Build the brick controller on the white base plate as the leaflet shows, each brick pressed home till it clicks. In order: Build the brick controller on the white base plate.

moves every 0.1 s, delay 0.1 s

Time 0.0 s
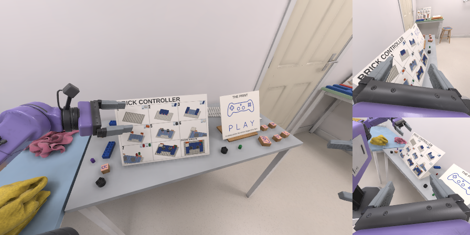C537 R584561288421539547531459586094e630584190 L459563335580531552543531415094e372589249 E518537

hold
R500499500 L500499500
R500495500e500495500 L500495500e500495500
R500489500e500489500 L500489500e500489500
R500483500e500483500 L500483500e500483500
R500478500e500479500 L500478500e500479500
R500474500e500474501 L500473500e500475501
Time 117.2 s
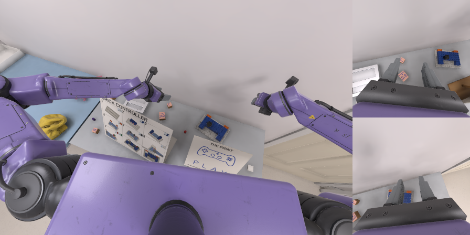C564 R596623329524583550590500456040e636570236 L482631348543576548575500434058e384564292 E508564

L443470517501476500500
L444470516501477500500
L447472515501478500500
L456476512501482500500
L466482509501486501500
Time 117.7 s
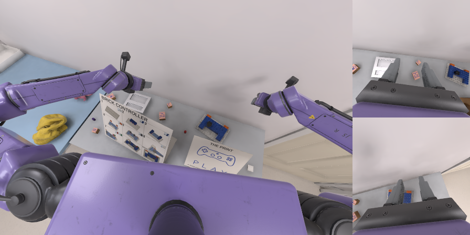C564 R596623329524583550590500456040e636570236 L459617354525575562593499464058e374565276 E508564

L480490505
L491496503500496501500
hold
L499500501
hold
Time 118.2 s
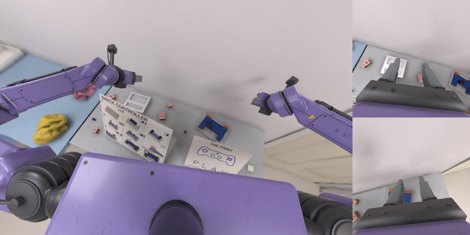C564 R596623329524583550590500456040e636570236 L450612356516574565597500476058e373566272 E508564

B499500501
B492500506
B479500516
B464499528
R498497495 L498497494 B451498538
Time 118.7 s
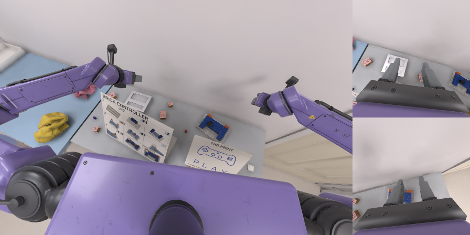C564 R596624328524583550590500456040e635570234 L449613356516575564597500476058e372566270 E508564

B441498545
R498497497 L498498495 B436497548
B436497548
B441497546
B449498537
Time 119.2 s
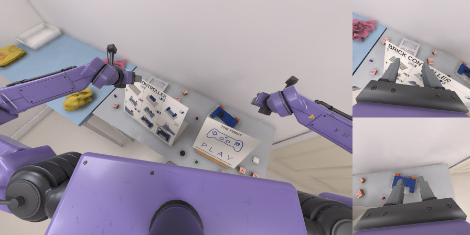C564 R596623329525583550590500456040e636570237 L449612357516574565597500476058e373566272 E508564

B461499529
R501502502 B475499517
R502502502 L502501504
hold
L502502505
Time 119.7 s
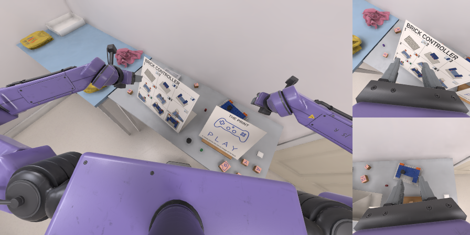C564 R596623329525583551590500456040e636570238 L449612357516574565597500476058e373567273 E508564

hold
hold
hold
hold
hold
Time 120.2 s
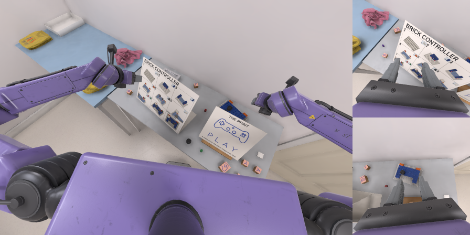C564 R596623329524583550590500456040e636570237 L450612357516574565597500476058e373566272 E508564

hold
hold
hold
R490501498499499500517
R479503497498497501500
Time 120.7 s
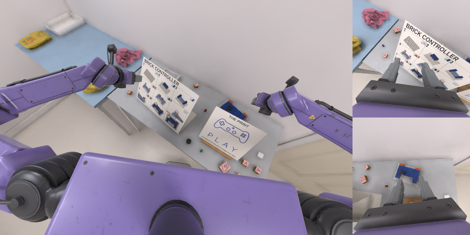C564 R596623329524583550590500456040e636570236 L449612356516575565597500476058e373566272 E508564

R464505496497495501500
R453507495496494502500
R444508493496493502500
R440509492495492502500
R438510490495491502500
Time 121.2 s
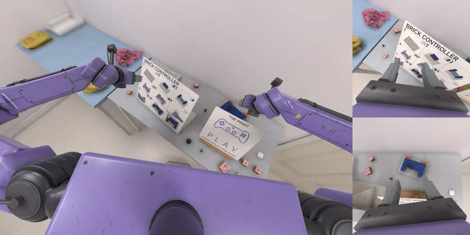C564 R581625327520586548593500462057e634569247 L449612356516575565597500476058e373566272 E508564

R438512489495490502500
R439516488496489502500e479504548
R441520486496488502500
R443524484497487501500
R446527482498487501500
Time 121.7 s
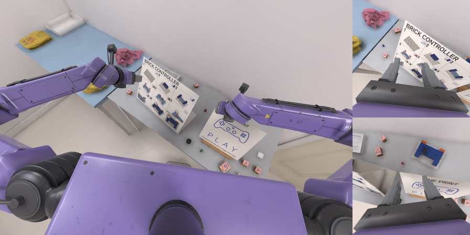C564 R554631321511589544597500477057e626569268 L449612356516575565597500476058e373566272 E508564

R449532479500486501500
R453535478502485501500
R462540477506483500500
R470544476509483500500
R477548475512484501500
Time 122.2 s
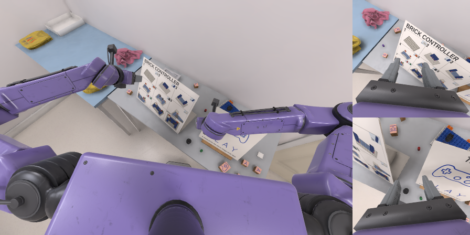C564 R533646312501589546600500498057e613576284 L449613356516575565597500476058e373566272 E508564

R480550475513485502500
R482550477512487502500e483538504
R483547479510489502500
R486539482507493502500
R489529486505496501500
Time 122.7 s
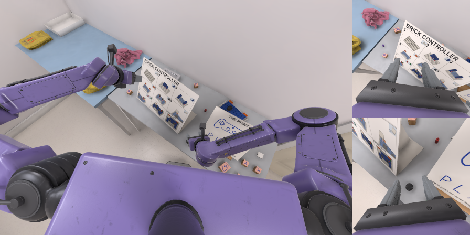C564 R523667302488579560598500519057e605590288 L449612356516575565597500476058e373566272 E508564

R493517492
R496507497501499500500
hold
hold
hold
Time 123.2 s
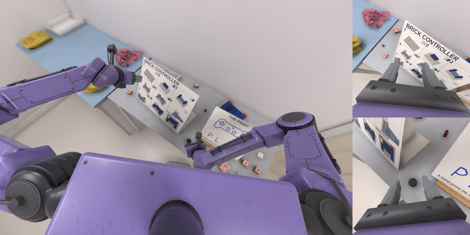C564 R520675299485576563597500523057e600597288 L449613356516575565597500476058e373566272 E508564

hold
R500501500499497500500
R499502501499494500500
R498504502498489500500
R498504504498486499500
R498505504497483499500
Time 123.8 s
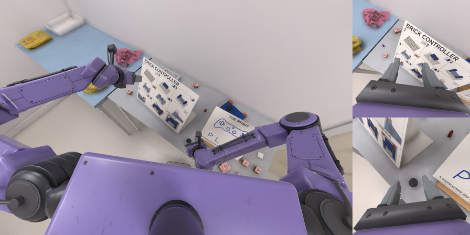C564 R520676299480577560595500531057e602596288 L449613356516575565597500476058e373566272 E508564

R497506504497482499500
R497506505497480499500
R497507505497480499500
R498509505498480498500
R498513504498481498500
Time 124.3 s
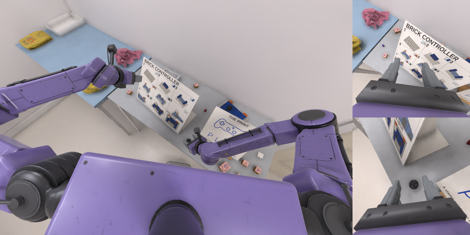C564 R519678301466580549582500557057e607590286 L449613356516575565597500476058e373566272 E508564

R498519503498484499500
R498524503498488499500
R499524501
R500519501
hold
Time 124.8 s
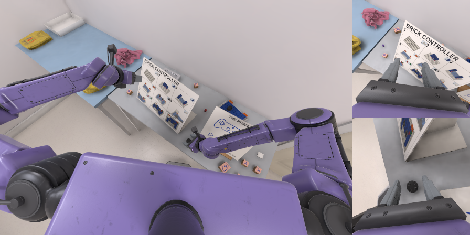C564 R518687302459582540570500572057e606589287 L449613356516575565597500476058e373566272 E508564

R500504500
hold
hold
R500500500500500500460
R500500500500500500460
R500500500500500500460
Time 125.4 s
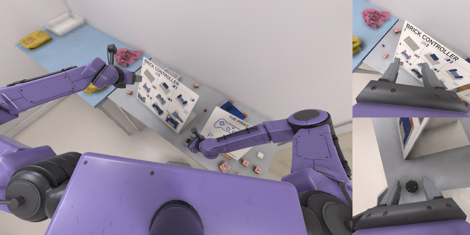C564 R518689302459582540570500571056e605591287 L449613356516575565597500476058e373566272 E508564

R500500500500500500469
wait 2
R500495500
R500485500
R501472504500502499500
R503459510499506499500
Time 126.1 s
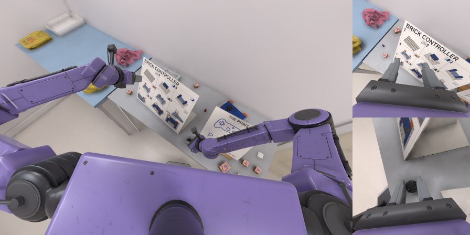C564 R518687302459582540570500571030e605590287 L449613356516575565597500476058e373566272 E508564

R506451518497512497500
R508446525496517497500
R510445529495519496500
R512445530495519497500
R517445528496517497500
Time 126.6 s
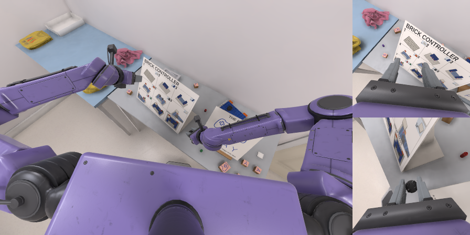C564 R520667310469585543581500558030e607573289 L449613356516575565597500476058e373566272 E508564

R522446525497514498500
R528446521498511498500
R532447519499508499500
R535448517499506500500
R536449517500505500500
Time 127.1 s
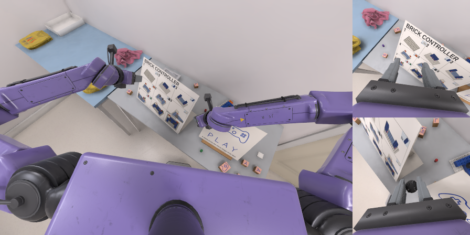C564 R530643321481588544592500540030e613556282 L449613356516575565597500476058e373566272 E508564

R539454519500504500500
R544463522
R549478526501500500500
R553494529502497501500
R554507531503495501500
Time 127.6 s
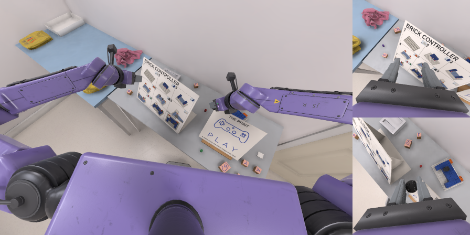C564 R548625330482587545593500536030e625550263 L449613356516574565597500476058e373566272 E508564

R554514532504493501500
R553519530504493501500
R552523526504494501500
R550530520503495501500
R547537512503495501500
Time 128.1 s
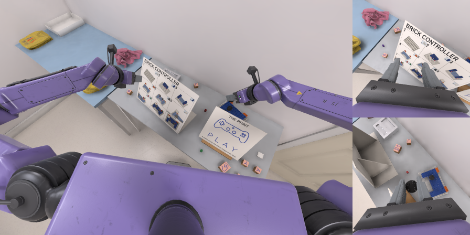C564 R570630343476585547590500544030e631558253 L449613356516575565597500476058e373566272 E508564

R543544504
R539549497502498500500
R536552493502498500500
R535553491
R533552491501499501500
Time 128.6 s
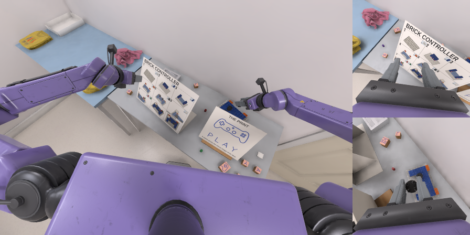C564 R589649346473583549587500549030e633565250 L449613356516575565597500476058e373566272 E508564

R530550492501499501500
R524545494
R515537496
R507525499
hold
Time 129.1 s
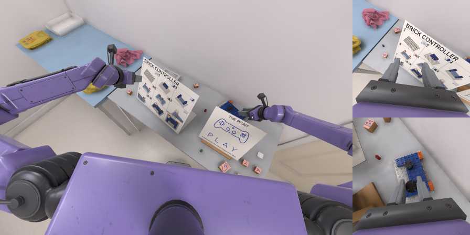C564 R601670343471582549586500551030e633573252 L449612356516575565597500476058e372566272 E508564

hold
hold
hold
hold
R498501504500499500500
R495502508
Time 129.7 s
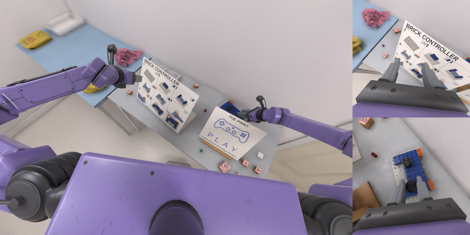C564 R602674343471582549586500551030e632574254 L449613356516575565597500476058e373566272 E508564

R493505512500498500500
R493508512
R495512508
R498514504
R499513501
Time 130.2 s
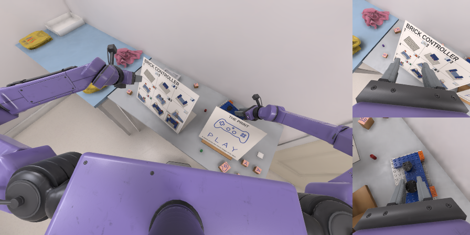C564 R599677347470582549585500552030e630576258 L449613356516575565597500476058e373566272 E508564

R500512500
R500509500
R501507500
hold
hold
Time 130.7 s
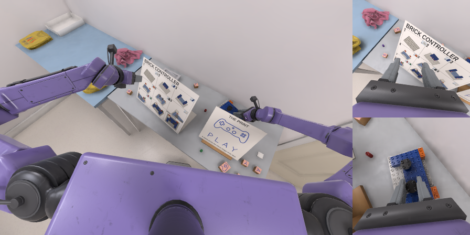C564 R599681347470582549585500552030e629579260 L449613356516575565597500476058e373566272 E508564

hold
R499500500
hold
R499500501
R499500501
R500502500
R500504498500501500500
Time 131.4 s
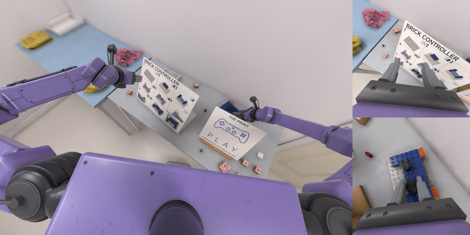C564 R599682347470582549585500552030e629579261 L449613356516575565597500476058e373566272 E508564

R501506497
R500508497499501499500
R500509496
R500510496
R501508497498500500500
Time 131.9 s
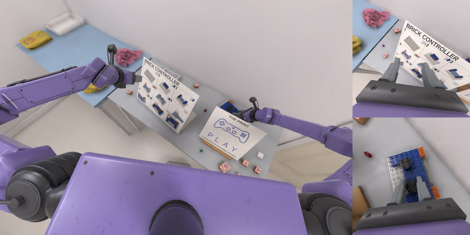C564 R599683347471582550586499551030e629579262 L450613357516574565597500476058e373566272 E508564

hold
R501504498499500500500
R501500500
R501499500
hold
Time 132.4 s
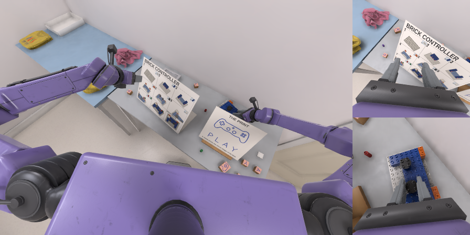C564 R599683347471582550586499552030e629579261 L450613356516575565597500476058e373566272 E508564

R500499500500500500500
hold
hold
R500499501500500500527
hold
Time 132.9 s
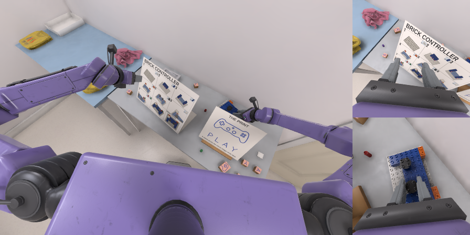C564 R599683347471582549586500552030e629579261 L449612356516575565597500476058e373566272 E508564

R500499500
hold
R500499499
R503494494
R507488488
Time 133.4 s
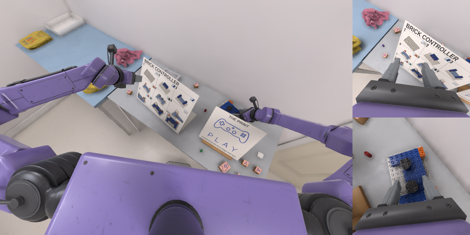C564 R599682347471582549586500552057e629579261 L449613356516575565597500476058e373566272 E508564

R517483477500503500500
R527482467500506500500
R537490462500512500500
R543502461500517501500
R544511463500521501500
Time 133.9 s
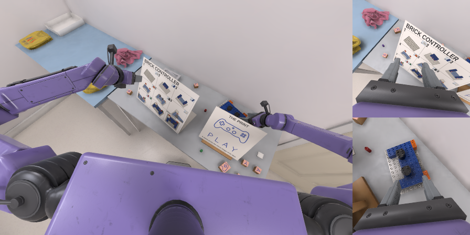C564 R609676336476582552590499544057e634574249 L449613356516575565597500476058e373566272 E508564

R542514464499523500500
R533512463499523500500
R525508460499523500500
R516502457500522500500
R509497454500523500500
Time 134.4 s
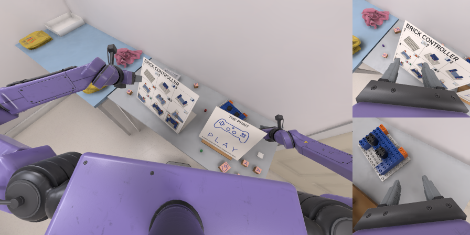C564 R625681319493583556599500511057e636575232 L449613356516575565597500476058e373566272 E508564

R503494453501523499500
R499493452501523499500
R498493452501523499500
R498493452501523500500
R498493452500522500500
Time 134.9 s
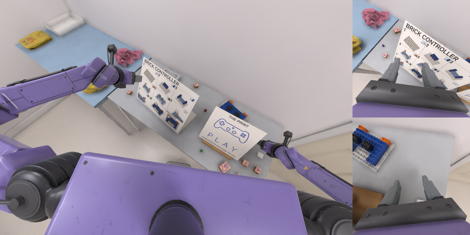C564 R626679298514582556597500477057e631579207 L449613356516575565597500476058e373566272 E508564

R498493454500521500500
R498495460500518500500
R498496468500515500500
R499497480500509500500
hold
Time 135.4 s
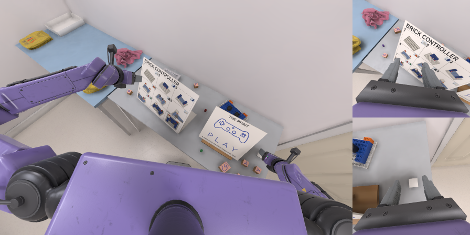C564 R625676280529582550587500450057e618583186 L449613357516575565597500476058e373566272 E508564

hold
R500501500
hold
hold
R501503502500501500500
